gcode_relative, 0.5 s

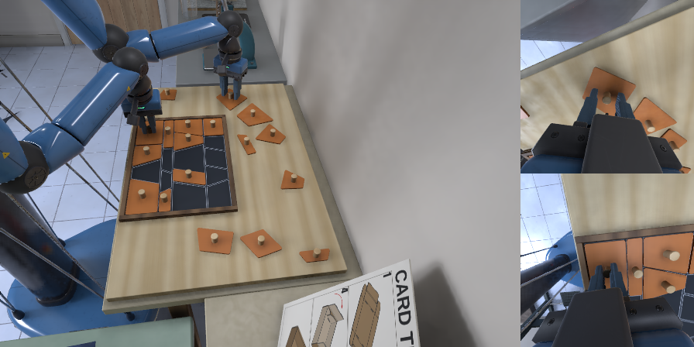R 300 145 49, -2 18 -98, 100 8 0, 14. L 547 309 42, 0 0 -100, 86 -51 0, 35. Base. Camera 473 -619 682, 14 66 -74, 99 -14 6

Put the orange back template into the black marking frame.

T1 G91 G1 X-0.8 Y0.8 Z-3.7 A0.0 B0.0 C0.0 S32.3
T2 G91 G1 X-0.3 Y0.0 Z-3.7 A0.0 B0.2 C0.0 S0.0
